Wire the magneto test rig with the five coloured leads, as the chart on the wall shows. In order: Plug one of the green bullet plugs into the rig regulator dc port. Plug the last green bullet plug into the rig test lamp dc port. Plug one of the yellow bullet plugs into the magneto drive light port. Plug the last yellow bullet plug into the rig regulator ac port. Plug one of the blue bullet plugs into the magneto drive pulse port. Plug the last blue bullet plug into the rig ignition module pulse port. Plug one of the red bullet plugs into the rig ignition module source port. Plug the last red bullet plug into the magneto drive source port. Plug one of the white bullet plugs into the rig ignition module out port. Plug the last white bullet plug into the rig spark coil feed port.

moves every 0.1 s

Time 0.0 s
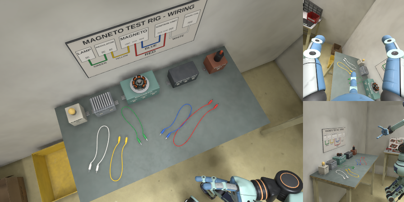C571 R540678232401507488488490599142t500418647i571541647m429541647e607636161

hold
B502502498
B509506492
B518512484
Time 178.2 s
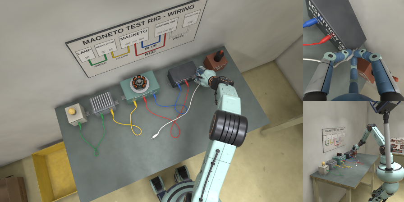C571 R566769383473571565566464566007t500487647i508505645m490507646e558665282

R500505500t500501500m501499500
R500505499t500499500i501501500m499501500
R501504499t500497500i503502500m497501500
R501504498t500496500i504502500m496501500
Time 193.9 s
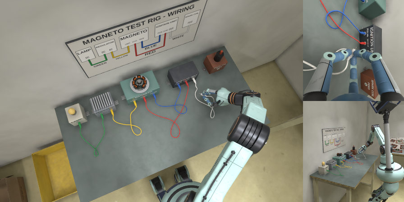C571 R574770351436567538516463592008t500487646i507504644m489507647e575668279

R524496520499519498500
R524496520499519498500
R524496520499519498500
R524495521499519498500i499499500m504495497
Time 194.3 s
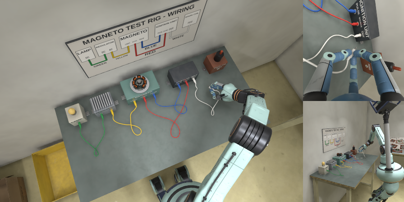C571 R585768361450569553540464584008t500487646i507504644m489507647e576666277

R524495522499519499500t500504498m505494496
R526496523500519499500
R528496526499519498500i499500500m504495497
R532495533499516499500
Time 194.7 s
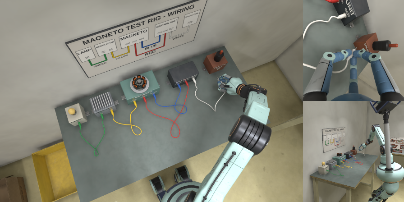C571 R598766372468571563561465571006t500486646i506503644m489506646e576667278

R534496538500512499500
R531498538500506499500
R524499534
R514500526
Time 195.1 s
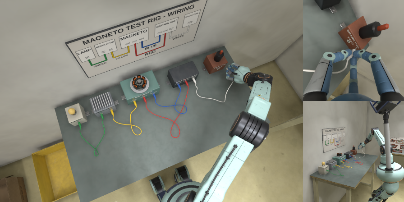C571 R610765387473571565566465566006t500487646i506504644m489507646e581678284

R505502518
R500501509t500504499m503495498
R499500503t500503499i501500500m502496498
hold
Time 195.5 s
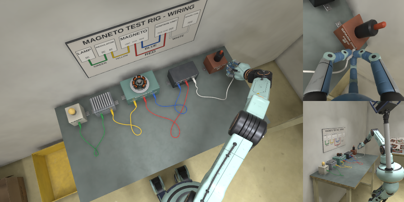C571 R611765391473571565566465566007t500486647i506504644m489507647e582683286

Rt500504498
Rm503496498
R499501503
R497501510
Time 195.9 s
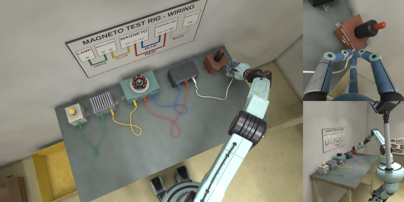C571 R610766392473571565566465566007t500487646i507504644m488507646e582683286

R495502515
R495503516
R495505515
R496507512
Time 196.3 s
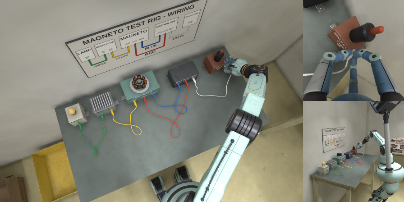C571 R608767399473571565566465566007t500487646i507504644m488507646e582689289

R497508507
R499507503
R500506500t500502499m502498499
R501505499t500499500m500499500
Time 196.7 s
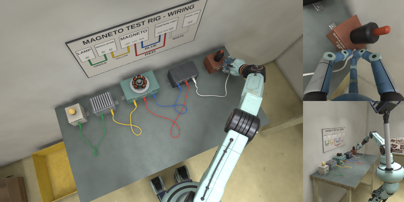C571 R607770400473571565566465566007t500487646i507504644m489507647e582692291

R501504499t500497500i502501500m498501500
R501505499t500496500i503502500m496501500
R501505498
R501504498
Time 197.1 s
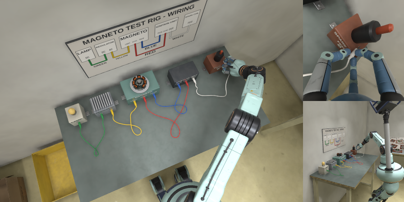C571 R608771399473571566566464566015t500483646i511506645m485508647e582692291

R500504499
hold
R500503500i497498499
hold
hold
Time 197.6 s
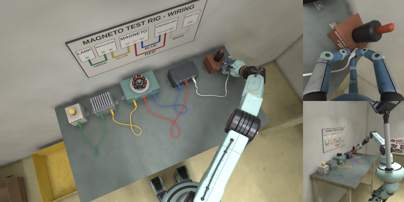C571 R608771399473570566566464566017t500483646i512507645m485509647e582692291

R499504500506500503500t500501500i500500501m503499499
R500506500512500506500t500504499i496498499m507496497
R501505499510501504500t500504498i496498498
hold
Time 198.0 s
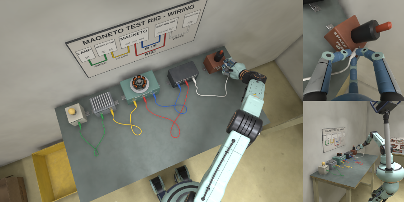C571 R608772399470560574569460560012t500486645i513507646m489506645e584692290

Rt500502499
Ri494497497m504498497
Rt500503499m505497497
Rt500504498i492496496m506497497
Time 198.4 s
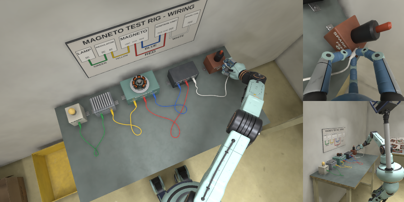C571 R608772399470560574569460560012t500486645i513507645m489506644e584692290

Rt500505498i491495496m507496497
R500501500i490495495m507496496
R500500500t500506497i489494494m508495495
R500498500t500507497i488494494m509494495
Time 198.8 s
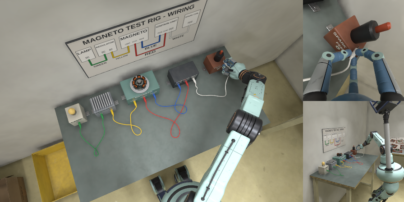C571 R608772399470560574569460560010t500487645i512506645m490506644e584691290

R502498493500500500500t500507496i488493493m510494494
R505499480502500501500t500508496i488494493m511493493
R504505472506499503500i490494494m510494494
R500514471512499505500t500508496i490495494m511493493
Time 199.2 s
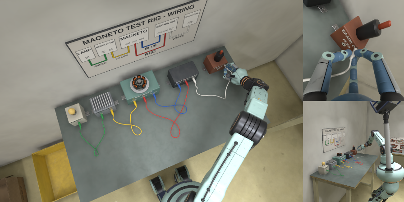C571 R609772392469556577569459559008t500487645i510505644m490506644e585687287

R496523478515500507500t500510495i488494493m513492492
R493528488516500507500t500511494i486493492m514490490
R493528497514500505500t500512494i486492491m515490490
R494525502509500503500t500511494i488493492m513491491
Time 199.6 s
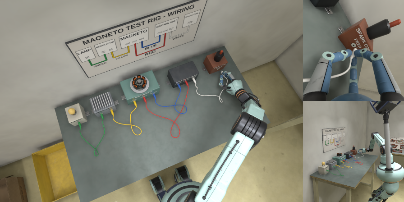C571 R606783386464533587574453548007t500487644i509505644m490506644e589696288

R496516504504500502500t500507496i492496495m509493494
R498507502i492496496
hold
Rt500508496i493496496
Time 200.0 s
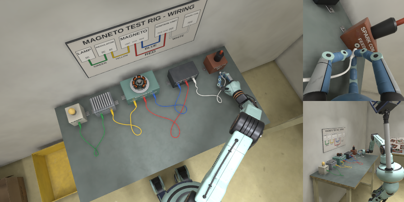C571 R605786387464531588574453547008t500487644i510505644m490505644e590701290

hold
hold
R500500503498498499500
R500499505496496498500
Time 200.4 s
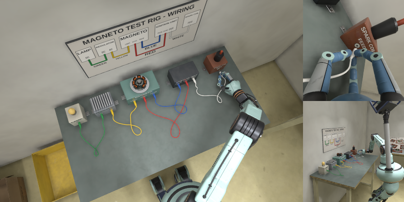C571 R605786388462533586573453550008t500487644i510505644m490505644e590701290

R500499504495496498500
R500499504496497498500
R500500504497498499500
R498500503
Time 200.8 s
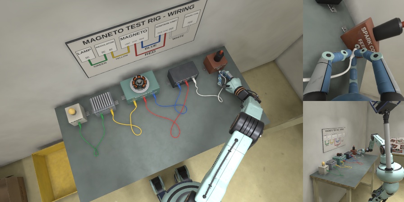C571 R605786390460539583570454555008t500487644i510505644m490505644e590701290

R498500503m509492494
R499500504
R499500504
R498500505
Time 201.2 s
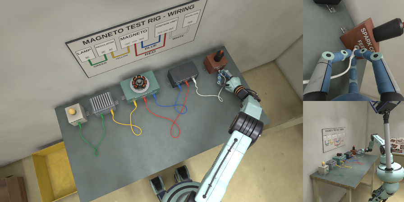C571 R605786391460539583570455555008t500486644i510505644m490505644e590702290

R497500506t499510495i491495495m511491493
R497500508t499512494i489494494m513490491
R497500508t499514493i488493493m515489490
R496500509t499514493
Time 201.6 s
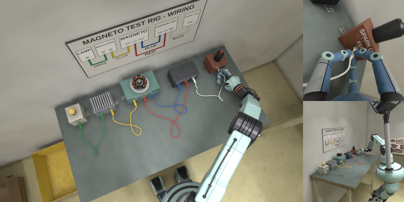C571 R604786392460539583570455555007t500486644i509504644m489504644e589702291

R495501510t499514493
R495501510t499514493m515490490
R495501510t500513494i485493491m517493490
hold
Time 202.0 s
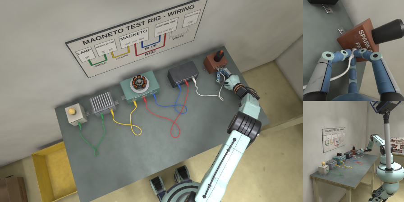C571 R604786394460539583570455555007t500486645i509503643m489504644e589703291

R497501505
R498502502
R500501500
R500501499
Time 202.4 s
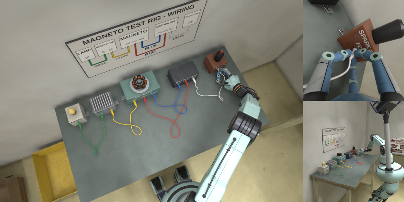C571 R604786393460539583570454555007t500486645i509504644m490505644e589703291

R500501499
Rt500512493i485492490m516491490
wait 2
Rt500506497i492495495m508495495
R500501501t500500501i499500500m501500500
Rt500498500i502501500m498501500
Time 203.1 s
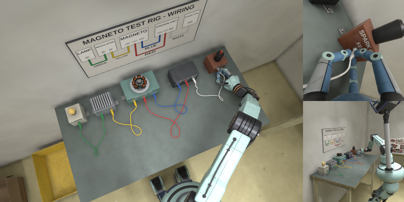C571 R604786393460539583570454555008t500486645i509504644m490505644e589703291

Rt500498500i502502500
hold
hold
R501499498
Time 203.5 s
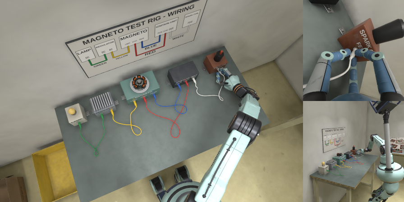C571 R604786393460539583570454555012t500484645i512506644m488506644e589703291

R502498495
R503496492499500499500
R504494489497500498500
R506490487494500497500t500499500i503502501m498502501
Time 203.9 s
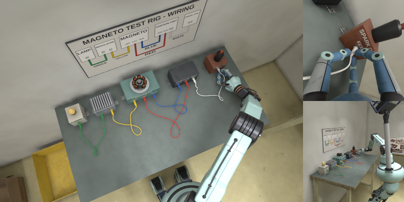C571 R605785390460541582569454556013t500484645i511506644m488506644e589699290

R506486485491500497500t500493501i508505502m492505502
R506482484493500498500t500481501i519511502m479512502
R506478483497500499500t500473501i524514502m475515502
R509470480497501498500i520511501m481511501
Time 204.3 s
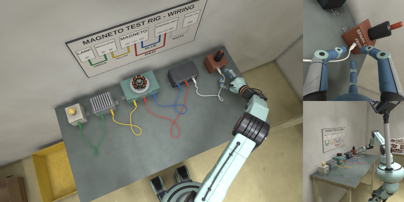C571 R607779384462549579568457559039t500471647i523513646m476514646e588688285

R510463476496502498500i512507500
R510459473496503498500
R510460473496502497500
R510463476496502498500
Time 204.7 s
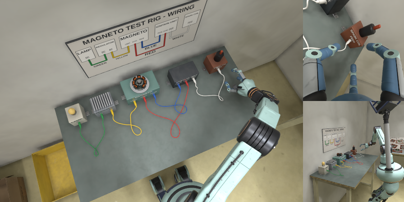C571 R612763373467554577569458559073t500455647i539522647m462522647e585671276

R509466478497501499500
R507474482498500500500
R505483488499500500500
R503492494
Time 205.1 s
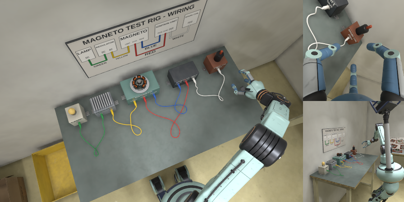C571 R616749364469557576569459559074t500455647i539522647m462522647e582662269

hold
R500500500
hold
hold
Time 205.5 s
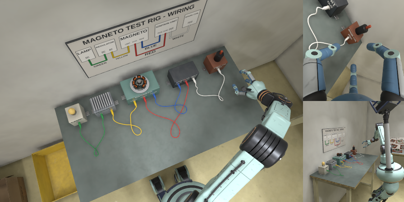C571 R616749363469557576569459559074t500455647i539522647m462522647e582662268

hold
hold
hold
hold
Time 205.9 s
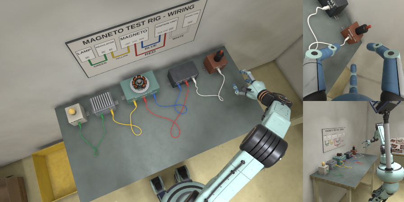C571 R616749363469557576569459559074t500455647i539522647m462522647e582662269

done
